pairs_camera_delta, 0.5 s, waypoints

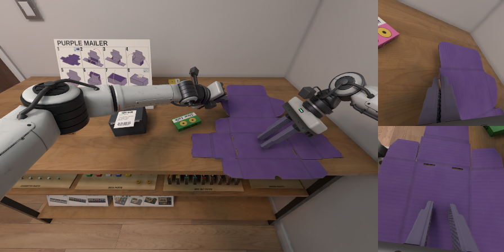R 272 55 530, -54 60 59, 2 -69 72, 29. L 157 -119 645, 64 -7 77, 71 -34 -62, 2. Base. Head 6 43. Camera 419, 0 -73 -68

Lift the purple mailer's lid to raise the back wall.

R: position x=+0 y=+14 z=+9 rotation rx=-0.6 ry=+0.5 rz=-0.5 grip=+1 | L: position x=+2 y=-4 z=-40 rotation rx=-5.3 ry=+0.2 rz=+0.0 grip=-2 | base forward=+0 left=+0 turn_left=+0.0
